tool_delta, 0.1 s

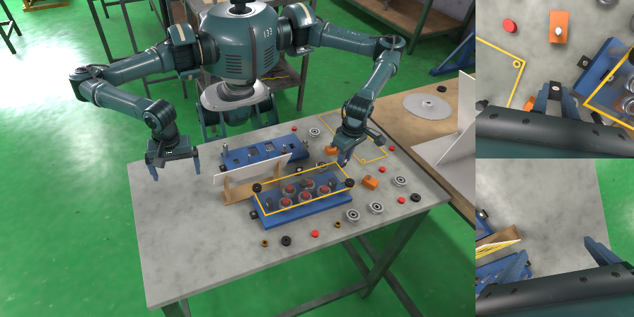R -198 663 589, 1 100 0, -99 2 -16, 110. L 323 747 706, 1 100 1, -81 1 -59, 23. Base. Camera 1656, -2 72 69, 100 3 0

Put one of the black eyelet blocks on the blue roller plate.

R500500499500500500500 L477509484500500480490 B500500500
